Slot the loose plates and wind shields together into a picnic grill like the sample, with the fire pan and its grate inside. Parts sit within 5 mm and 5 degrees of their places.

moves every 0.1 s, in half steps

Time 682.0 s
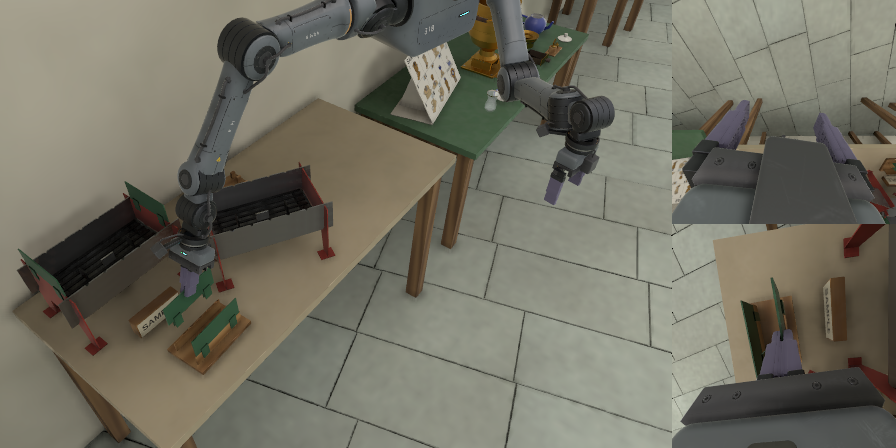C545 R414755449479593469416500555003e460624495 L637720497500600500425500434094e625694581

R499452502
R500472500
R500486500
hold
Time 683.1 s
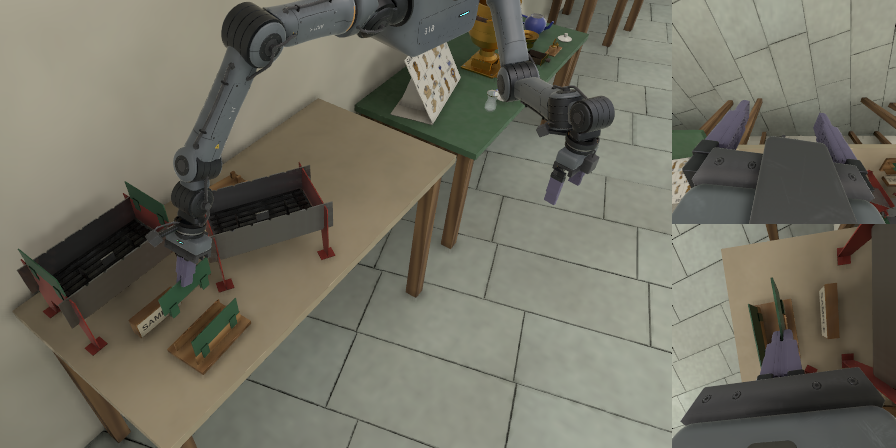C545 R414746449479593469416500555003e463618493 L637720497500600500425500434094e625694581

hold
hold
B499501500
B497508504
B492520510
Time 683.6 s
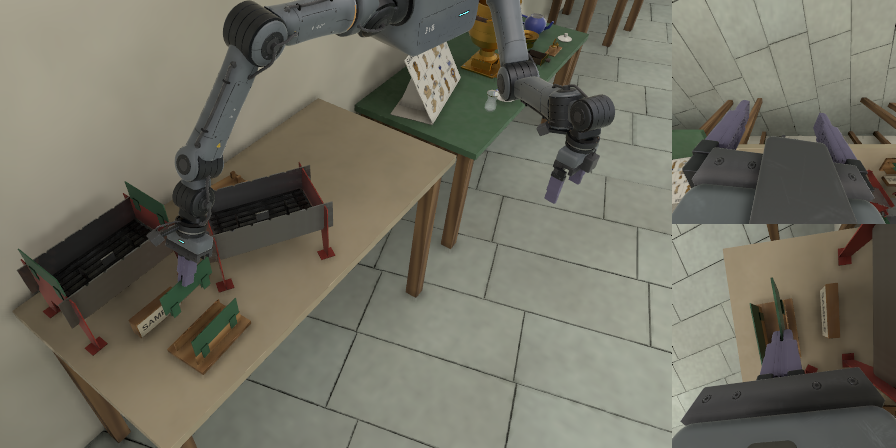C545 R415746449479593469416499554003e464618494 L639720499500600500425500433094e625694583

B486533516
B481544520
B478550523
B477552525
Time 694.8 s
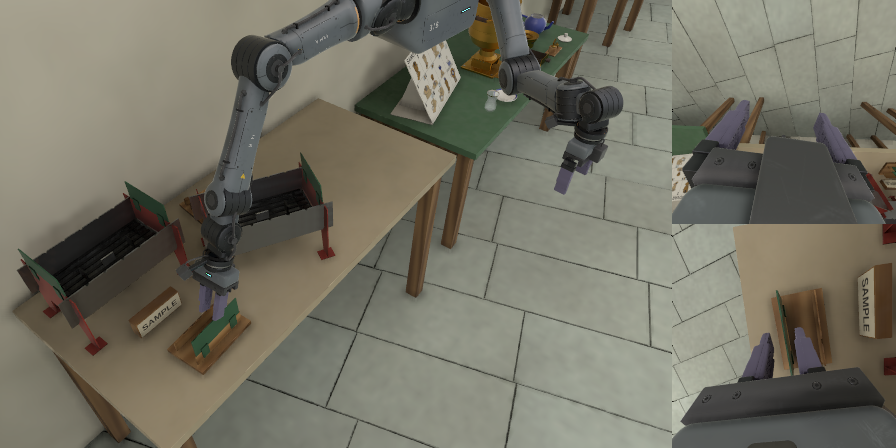C545 R428762439479593468417500555032e465635497 L645720507500600500429500430094e628695590

R500502500
R502510501
R502522501
R501538502502500501500
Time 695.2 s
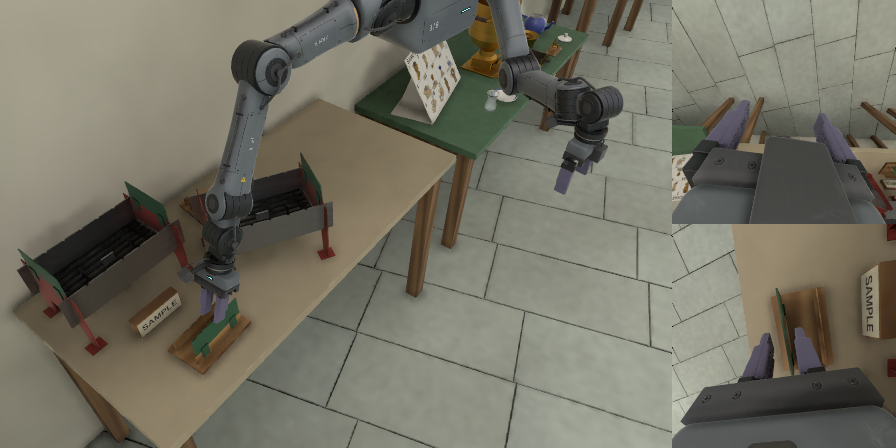C545 R428766439479593469417500555032e464637498 L645720507500600500429500430094e628695590

R499546502
R502538501
R500522500500500500468
R498510499
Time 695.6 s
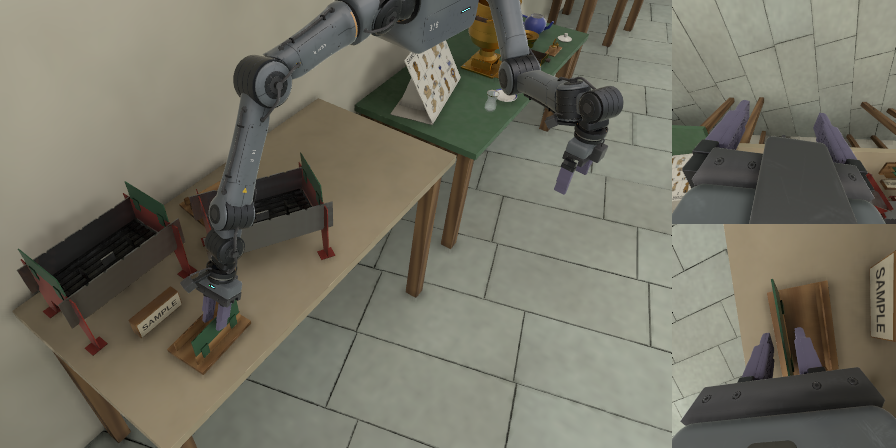C545 R428773439479593469417500555032e464646499 L645720507500600500429500430094e628695590

R500506500
hold
hold
hold
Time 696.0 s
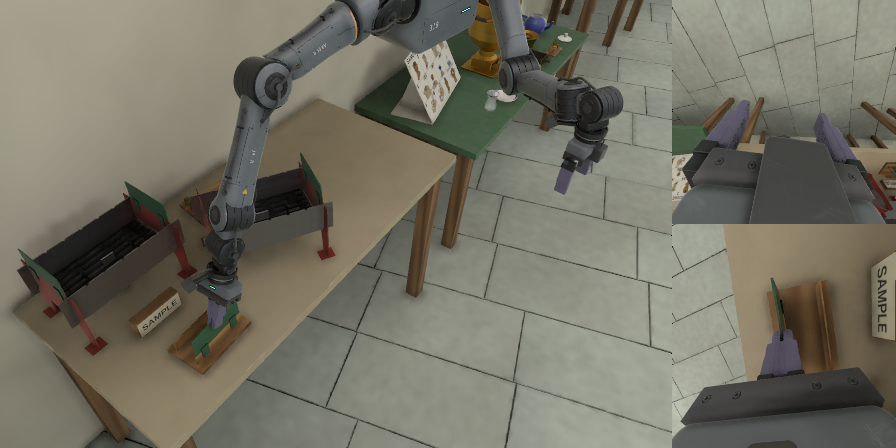C545 R428773439479593469417500555003e464647500 L645720507500600500429500430094e628695590

R500500500
hold
hold
R500486500
R500468500
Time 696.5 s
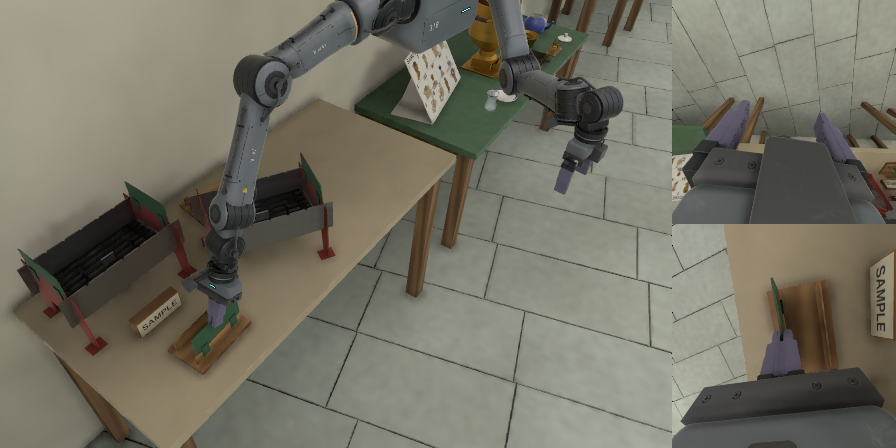C545 R429771439479593469417500555003e464646499 L646720507500600500429500430094e628695590

R497444497
R498422499
R496404505500504500500
R495394509500510500500
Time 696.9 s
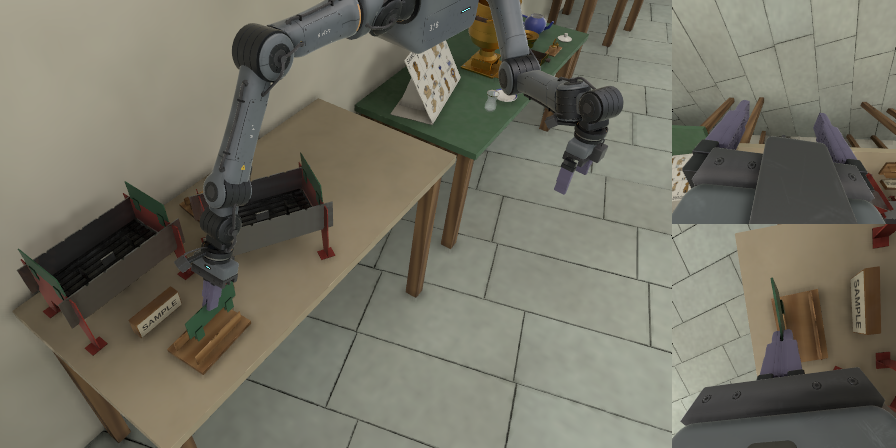C545 R428754440479593470418500557003e466628496 L645720507500600500429500430094e628695590

R495392517500518500500
R492396527500524500500
R490414535500530500500
R489434540500536500500
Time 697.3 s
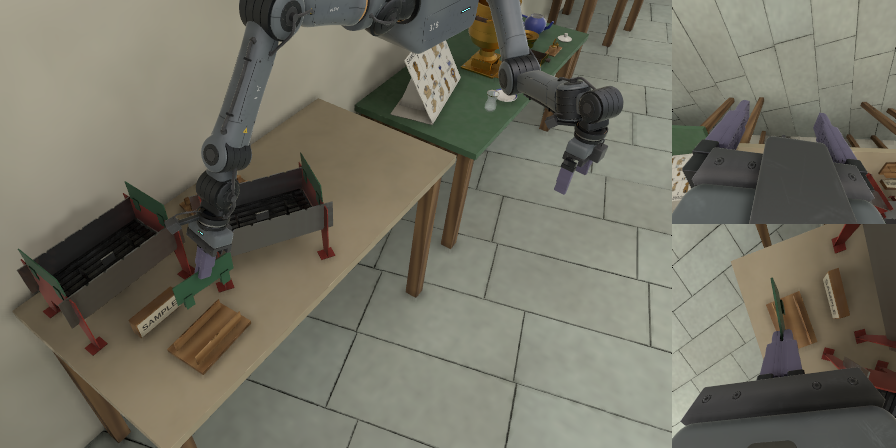C545 R426733446473593474431500572003e472607496 L645720507500600500429500430094e628695590

R488458542500538500500
R489474540500538500500
R489484540502538501500
R489488540500538500500
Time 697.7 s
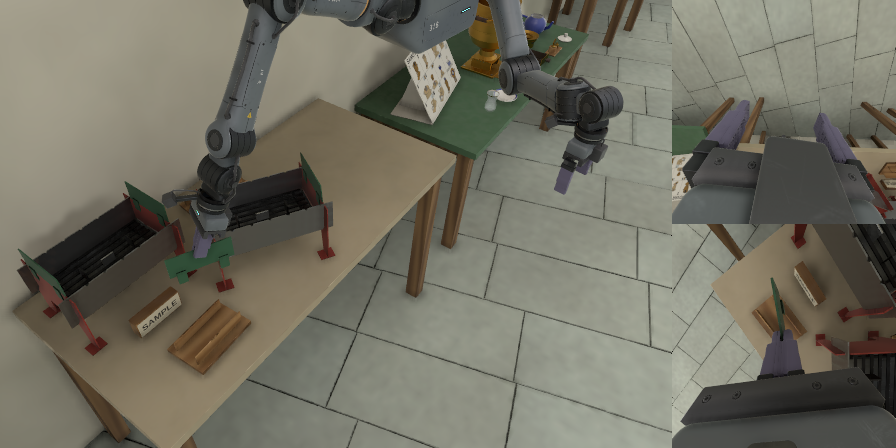C545 R424728455466593484455500589003e474599498 L645720507500600500429500430094e628695590

R490492543501538498500
R490492543500538500500
R491490541500538500500e504492501
R493490540500538500500
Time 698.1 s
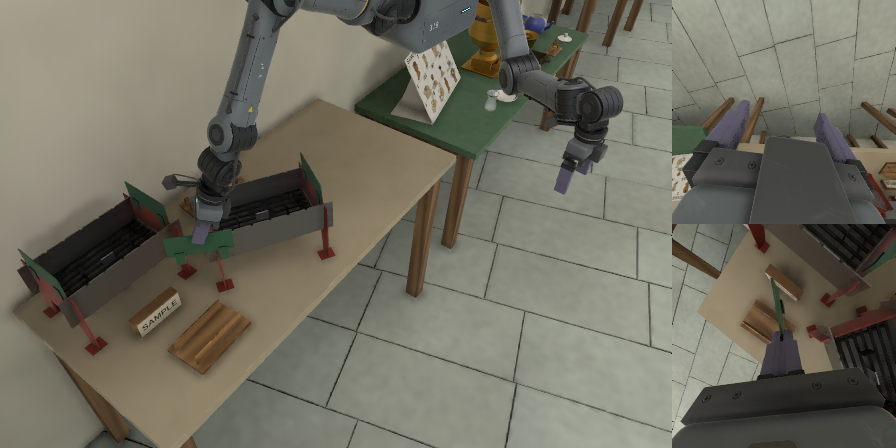C545 R422726465464593494483500599003e474597499 L645720507500600500429500430094e628695590

R491492541502538501500
R492492543500536500500
R492490543500536500500
R491490541500538500500
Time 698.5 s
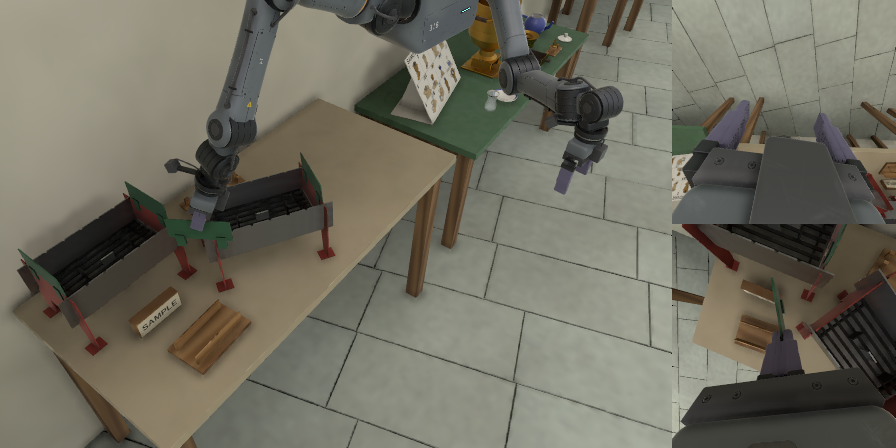C545 R420724474463593505512500599003e473595501 L645720507500600500429500430094e628695590

R491492541500538500500
R493492542500538500500
R494492542500538500500
R493490542502536501500
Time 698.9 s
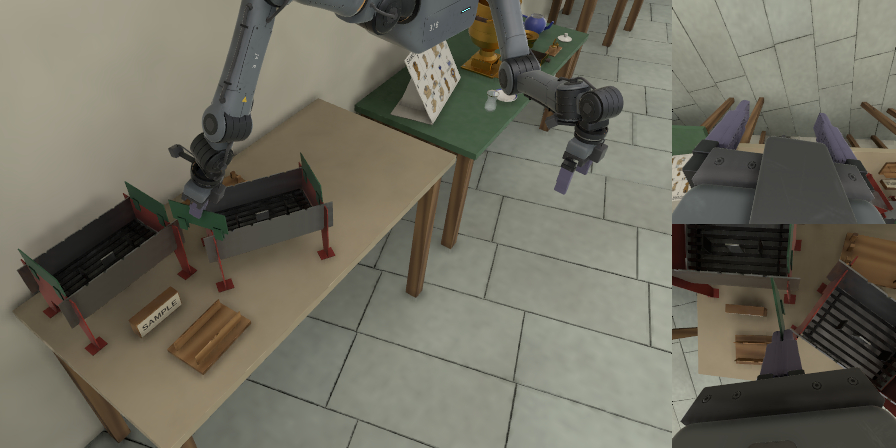C545 R419723484466593515541500591003e472594503 L645720507500600500429500430094e628695590

R493490542502536501500
R493490542500538500500
R495492540500538500500
R495492540500538500500
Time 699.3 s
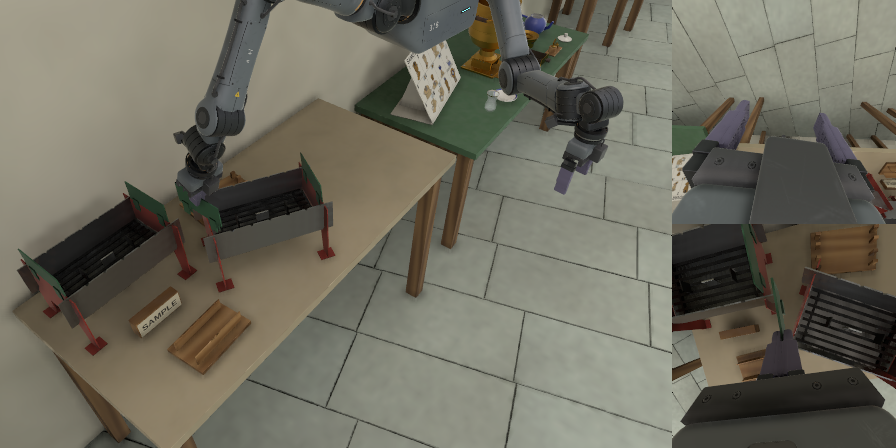C545 R417721493472593524565500576003e470593506 L645720507500600500429500430094e628695590

R493492542500536500500
R493490542500536500500
R495490540500538500500
R496494538500538500500
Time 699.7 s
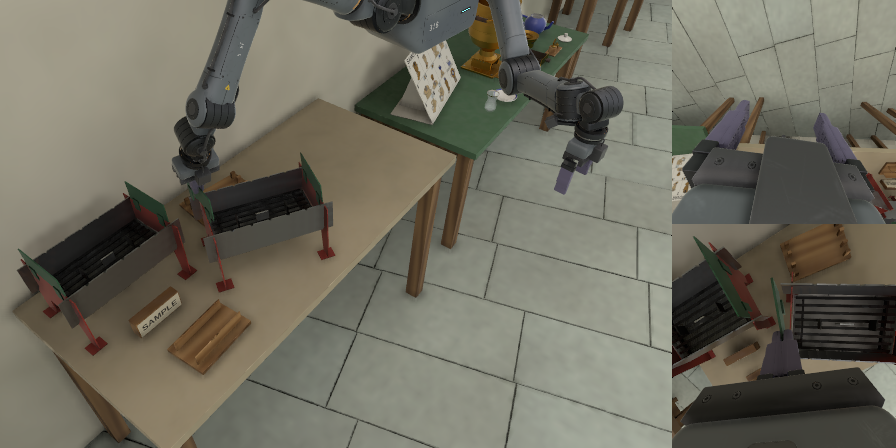C545 R416720502480593531584500554003e467592509 L645720507500600500429500430094e628695590

R494514536500534500500
R496536530502526501500
R499540518502516501500
R499532504
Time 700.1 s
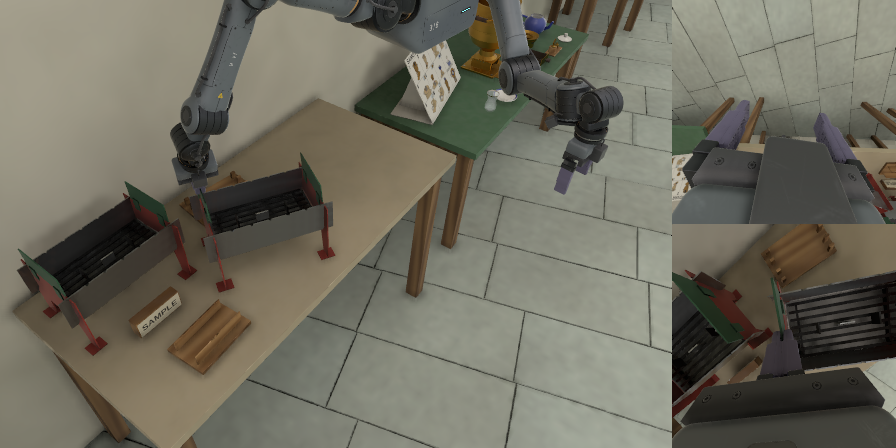C545 R415726508486593535592499539003e463598510 L645720507500600500429500430094e628695590

R498516499
R500504500
hold
hold
R501502498
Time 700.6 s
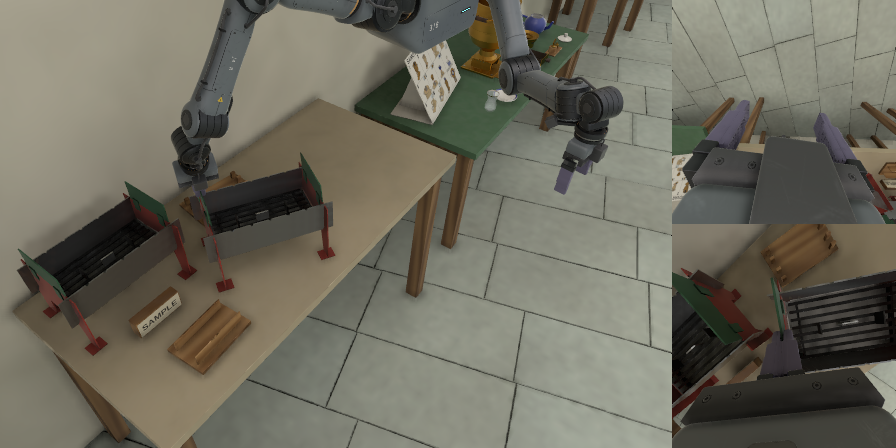C545 R415728508486593535592500539003e462600509 L645720507500600500429500430094e628695590

R501506498
R501508498
R501508498
R499508498
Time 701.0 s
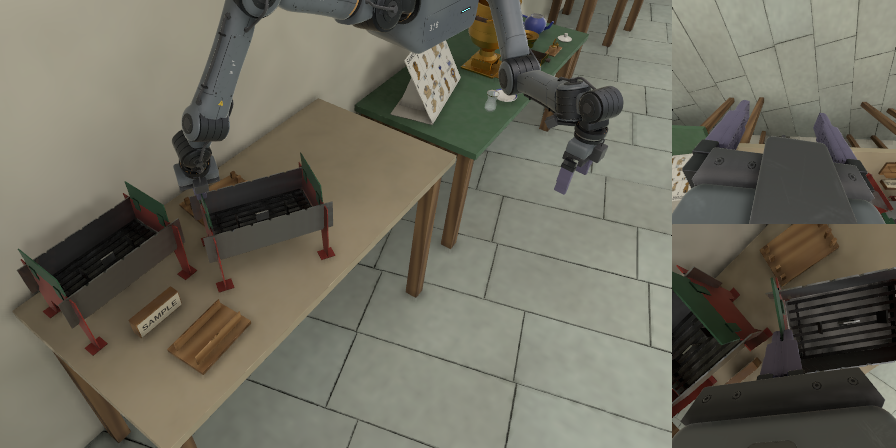C545 R415731507486593535592500539003e462601509 L645720507500600500429500430094e628695590

R498510499
R500510500
R500510500
R500508500
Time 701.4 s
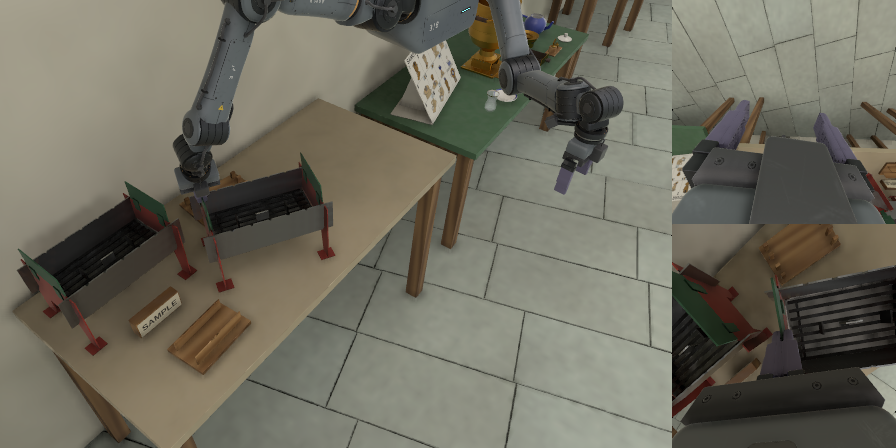C545 R415733507486593535592500539003e461603508 L645720507500600500429500430094e628695590

R500508500
R500510500
R500510500
R499510498
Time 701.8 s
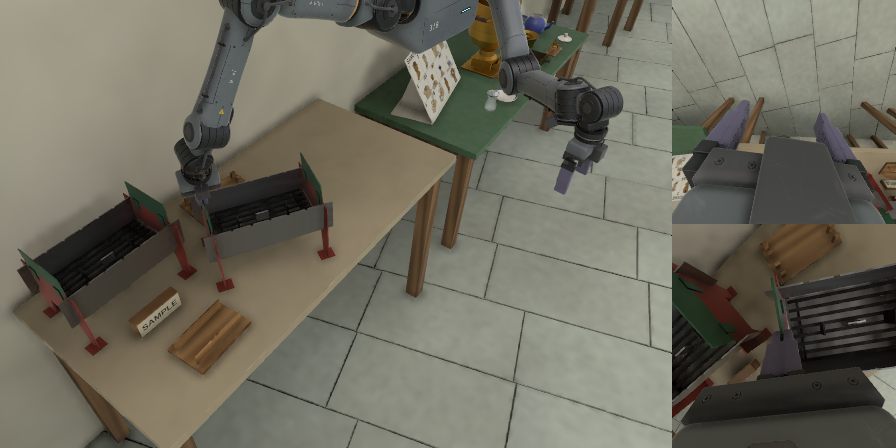C545 R415736508486593535592500539003e461605508 L645720507500600500429500430094e628695590

R499508498
R500506500
hold
R500500500
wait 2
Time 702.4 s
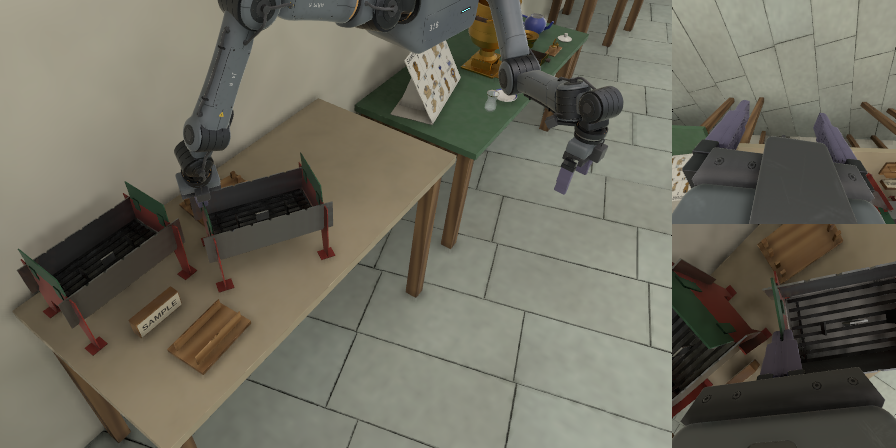C545 R415737507486593535592500539003e461607507 L645720507500600500429500430094e628695590

R500502500500500500529
hold
hold
hold
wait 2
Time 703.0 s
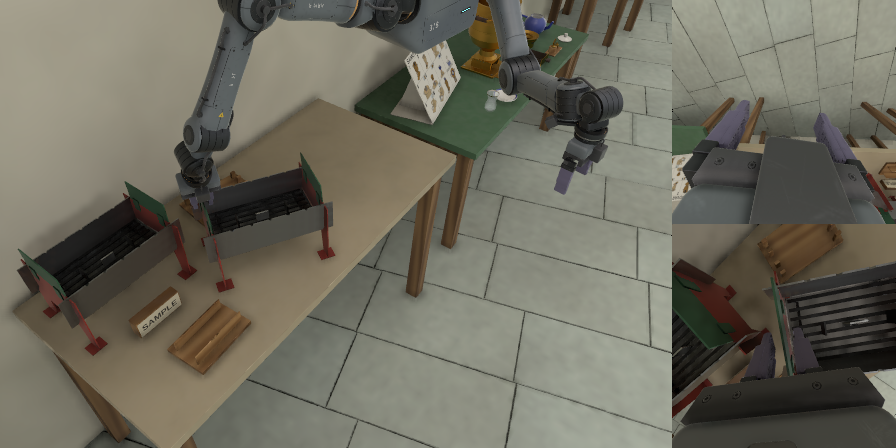C545 R415737507486593535592500539032e461607507 L645720507500600500429500430094e628695590

hold
hold
R500496500
R500484500
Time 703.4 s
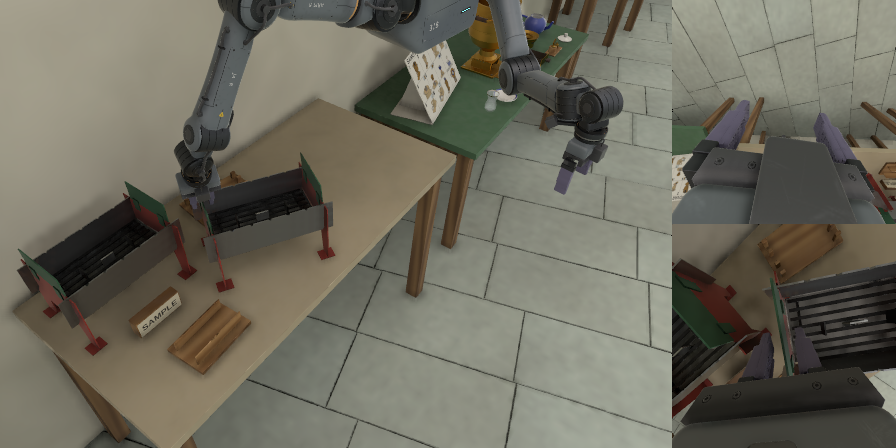C545 R415736507486593535592500539032e461607507 L645720507500600500429500430094e628695590

R500470500
R500454500
R500438500500500500528
R498420499
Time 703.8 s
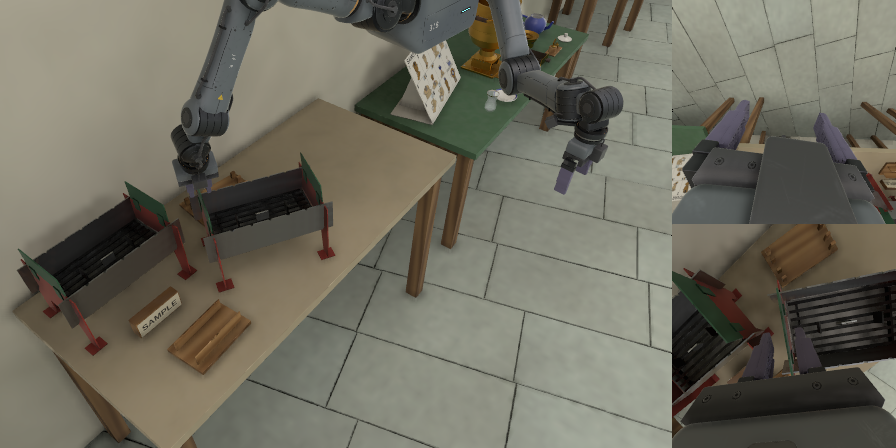C545 R415725508486593534592500539032e463599510 L645720507500600500429500430094e628695590

R500410500e528432518
R500412500e533436517
R500428500
R499450502
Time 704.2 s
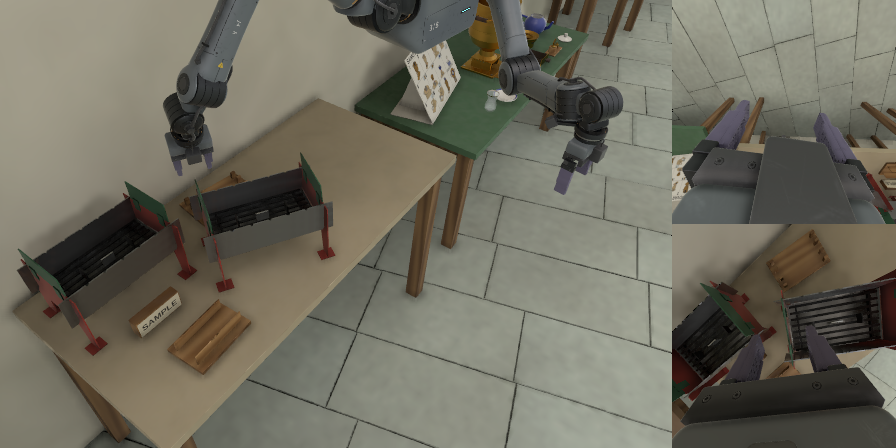C545 R415707507486593534592500539060e469585514 L645720507500600500429500430094e628695590

R500470500
hold
hold
hold
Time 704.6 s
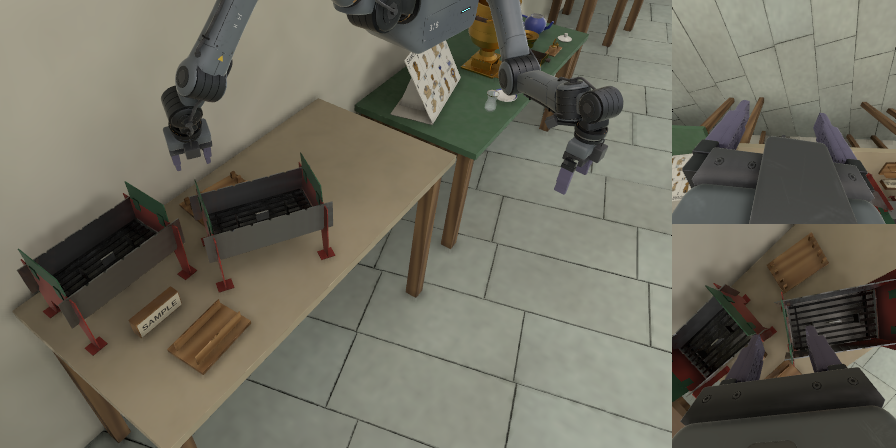C545 R415705507486593534592500539060e470583515 L645720507500600500429500430094e628695590

R500500500
hold
hold
hold
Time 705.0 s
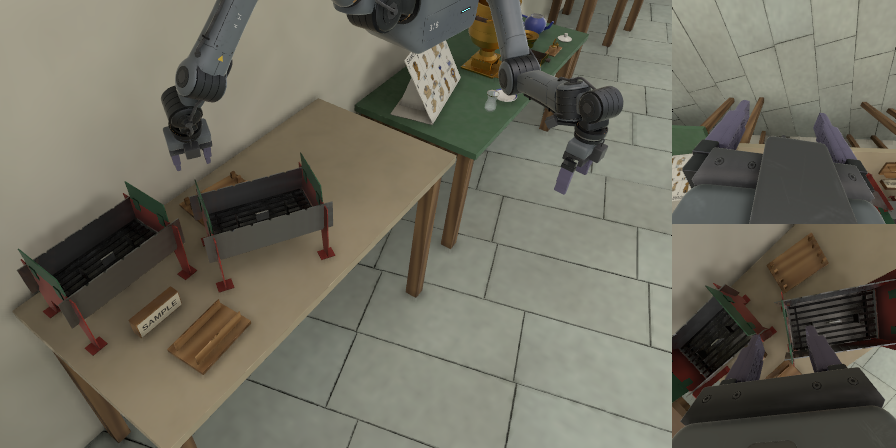C545 R415705507486593535592500539060e470583515 L645720507500600500429500430094e628695590

hold
hold
hold
hold
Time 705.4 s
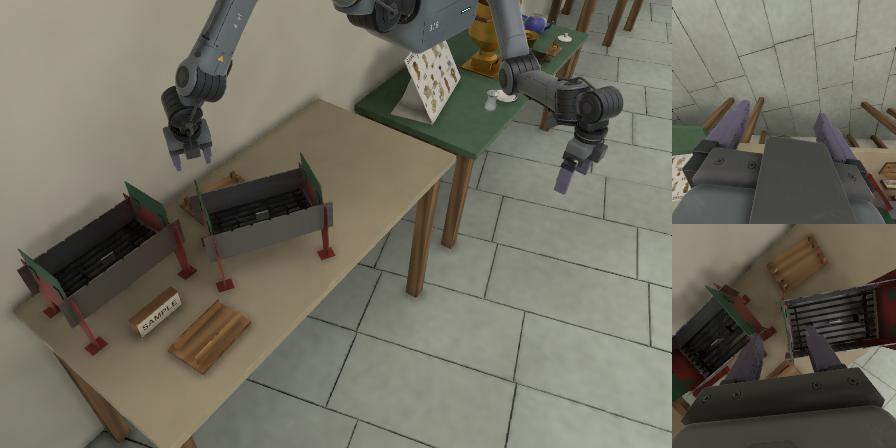C545 R415705507486593535592500539060e470583515 L645720507500600500429500430094e628695590

hold
hold
hold
hold
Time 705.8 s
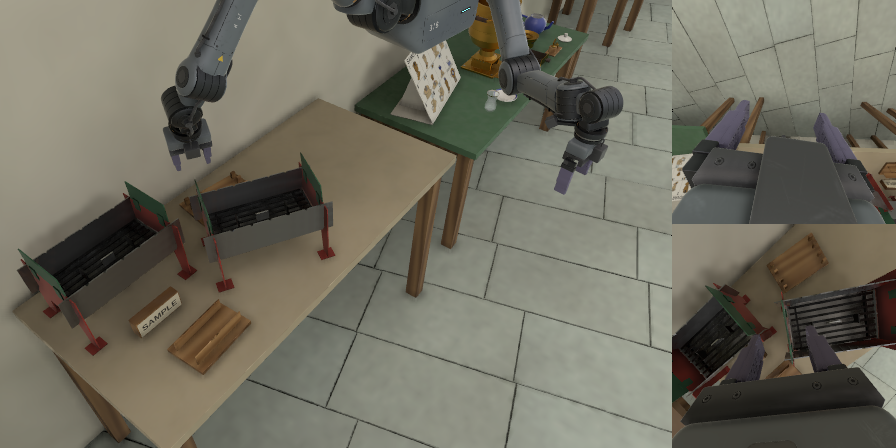C545 R415705507486593535592500539060e470583515 L645720507500600500429500430094e628695590

done
